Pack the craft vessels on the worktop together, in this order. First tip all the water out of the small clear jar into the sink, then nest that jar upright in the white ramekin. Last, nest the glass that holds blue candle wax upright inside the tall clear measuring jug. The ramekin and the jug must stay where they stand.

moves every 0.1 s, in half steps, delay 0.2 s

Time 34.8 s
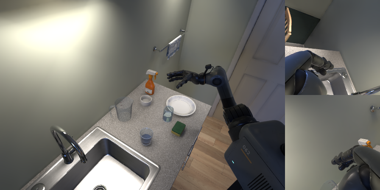C541 R548633432409531472474512596096t517487622i529606624m506607625r482607621e647689407 L513617275450534580571464560096t517513622i529394624m506393625r482393621e594651198

hold
R500496500 L500496500
R500488500e500488500 L500488500e500488500
R500476500e501476497 L500476500e502476499
R500466500e500466496 L500466500e502466499
R502456499e499458503 L500458500e500458500
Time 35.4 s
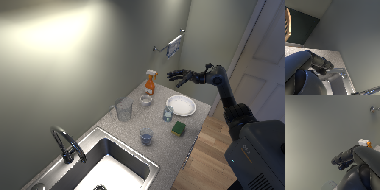C541 R548631432409531472474512596096t517487622i529606624m506607625r482607621e647688407 L513615275450534580571464560096t517513622i529394624m506393625r482393621e593650199

R502448499e500450512 L500448500e496452500
R500450500e500452512 L500448500e496454500
R498456501e499458505 L500456500e498458501
R500462500e500462496 L500464500e502462499
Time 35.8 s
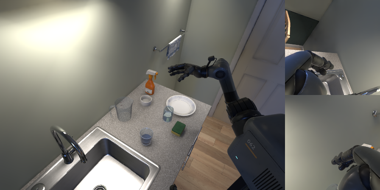C541 R548620432409531472474512596096t517487622i529606624m506607625r482607621e647678409 L513605275450534580571464560096t517513622i529394624m506393625r482393621e593641199

R500460500e501460497 L500460500e500460500
R500460500e501460497 L502460499e500460500
R500460500e499460498 L502460499e502460499
R500460500e499460498 L501460502e500458500
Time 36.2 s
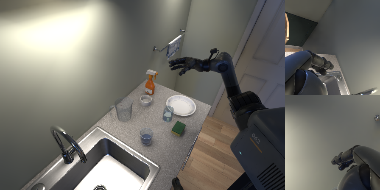C541 R548611432409531472474512596096t517487622i529606624m506607625r482607621e647669409 L513595275450534580571464560096t517513622i529394624m506393625r482393621e593631199

R500458500e500460500 L501458502e500458500
R500460500e501460497 L500460500e500460500
R500458500e502460499 L500458500e500460500
R502458499e500460500 L500458500e500458500
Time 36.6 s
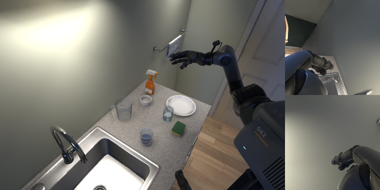C541 R548602432409531472474512596096t517487622i529606624m506607625r482607621e647660409 L513586275450534580571464560096t517513622i529394624m506393625r482393621e593622199

R502460499e500460500 L500460500e500458500
R500460500e500460500 L500460500e500460500
R500462500e501462497 L500462500e502462499
R500472500e502468487 L500470500e504468500
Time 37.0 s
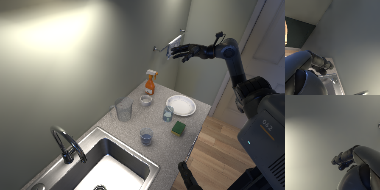C541 R548593432409531472474512596096t517487622i529606624m506607625r482607621e647651409 L513577275450534580571464560096t517513622i529394624m506393625r482393621e593613199

R500482500e501478486 L500482500e506478499
R500492500
hold
hold
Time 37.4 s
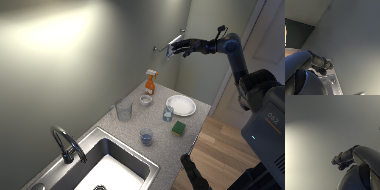C541 R548588432409531472474512596096t517487622i529606624m506607625r482607621e647644407 L513572275450534580571464560096t517513622i529394624m506393625r482393621e594606198

hold
L500498500
hold
R500500500498500501500
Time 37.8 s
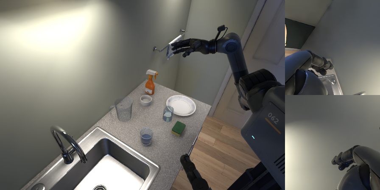C541 R548588432409531472474512596096t517487622i529606624m506607625r482607621e647644407 L513572275450534580571464560096t517513622i529394624m506393625r482393621e594606198

R498502501492500502500
R495504503484500505500e504498500
R493506504477502504500
R493510508469502506500e507496496
R491512512461502509500e510498494
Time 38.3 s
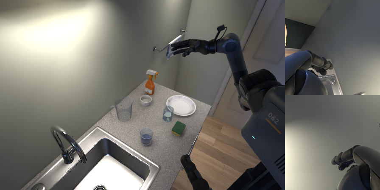C541 R548588432409528470474518595096t517487622i529606624m506607625r482607621e647644407 L513572275450534580571464560096t517513622i529394624m506393625r482393621e594606198

R489516513453504511500e510498494
R488522516446508511500e510498494
R488526519439508510500e512496493
R486532524432510510500e512496493
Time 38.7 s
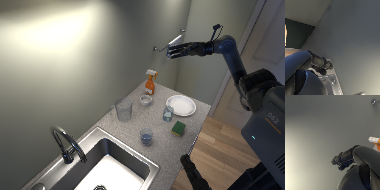C541 R546591434407512466474543587096t517487622i529606624m506607625r482607621e649643406 L513572275450534580571464560096t517513622i529394624m506393625r482393621e594606198

R487540529424512509500e513496490
R489548532417516509500e515496489
R492556535412520507500e517494490
R493568536405522504500e517494490
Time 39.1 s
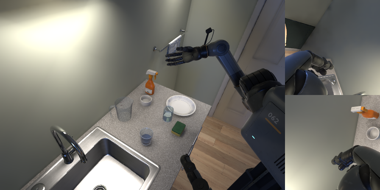C541 R543597440404488474475579556096t517487622i529606623m506607625r482607621e651643404 L513572275450534580571464560096t517513622i529394624m506393625r482393621e594606198

R495578535403524504500e516494488
R500590535398528499500e518492487
R506600534394532497500e518492487
R511610531391536496500e519492484
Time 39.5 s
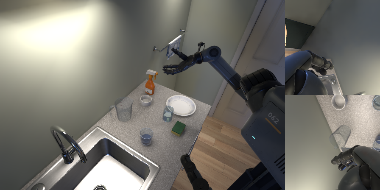C541 R541612449403475505474597495096t517487622i529606623m506607625r482607621e655642401 L513572275450534580571464560096t517513622i529394624m506393625r482393621e594606198

R516616523389540496500e519492484
R517600513390540497500e518492487
R515578505393542502500e516492491
R514570504394542504500e513492490
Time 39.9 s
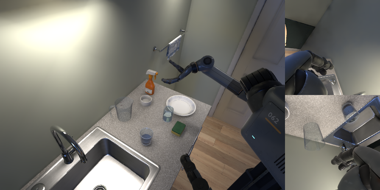C541 R544637457411498545464564432096t517487622i529606623m506607625r482607621e658640398 L513572275450534580571464560096t517513622i529394624m506393625r482393621e594606198

R516572500394542504500e513492490
R519572496395544503500
R520570495397544502500
R522570494397544502500
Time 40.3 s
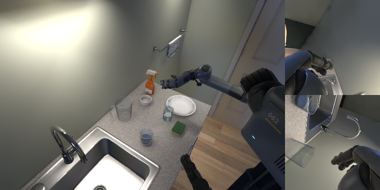C541 R548655458428540556438498422096t517487622i529606623m506607625r482607621e661639396 L513572275450534580571464560096t517513622i529394624m506393625r482393621e594606198

R523566491400546503500
R523560491404546505500
R522554494409544507500
R521550497413544506500
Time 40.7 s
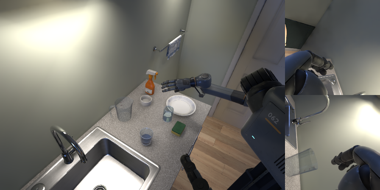C541 R553672455443575533418451470096t517487622i529606623m506607625r482607621e664638393 L513572275450534580571464560096t517513622i529394624m506393625r482393621e594606198

R522548499420544505500
R525546499425542507500
R525544499432540507500
R524542502439538506500
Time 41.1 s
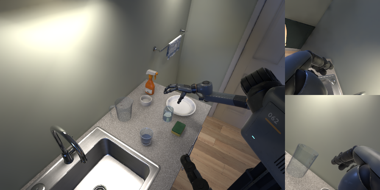C541 R558684453444583499422448535096t517487622i529606623m506607625r482607621e666636391 L513572275450534580571464560096t517513622i529394624m506393625r482393621e594606198

R524538502445536504500
R522534501452532505500e504498491
R520530502458528504500e501500490
R519526501464526502500e503498494
